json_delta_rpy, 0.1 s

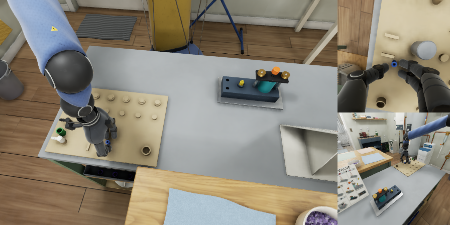R 908 -514 35, 0 0 -100, -97 24 0, 23, tips 0 -23 177, 15 22 178, -15 22 178. Base. Camera 1214 -357 704, -47 11 -88, 26 96 -2

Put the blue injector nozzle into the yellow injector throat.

{"arm": {"position": {"x": 0.2, "y": 0.3, "z": -0.9}}}
